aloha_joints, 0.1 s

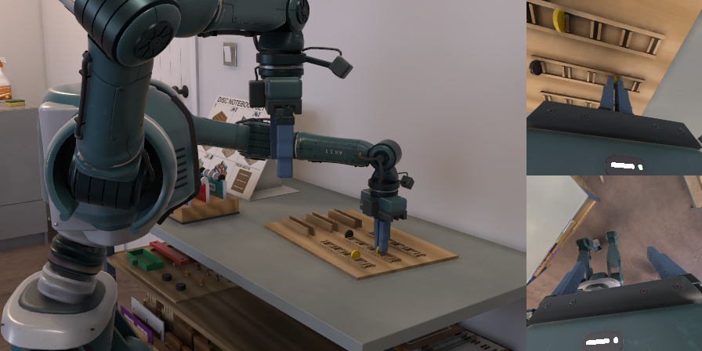R joints -13 134 49 123 -39 87 -124, 290 -200 338, 0 0 -100, 0 -100 0, 110. L joints 71 39 -74 70 -105 89 53, 562 286 32, 0 1 -100, 41 -91 -1, 4. Torso joints 353. Base. Camera 203 -1163 546, 6 97 -23, 100 -6 0
[1.242, 0.688, -1.292, 1.223, -1.841, 1.552, 0.922, 0.04, -0.222, 2.331, 0.851, 2.151, -0.684, 1.524, -2.158, 1.00, 0.353, 0.000, 0.000, 0.000]

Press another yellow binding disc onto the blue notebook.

[1.243, 0.688, -1.292, 1.223, -1.841, 1.552, 0.922, 0.00, -0.222, 2.331, 0.851, 2.151, -0.684, 1.524, -2.158, 1.00, 0.353, 0.000, 0.000, 0.000]
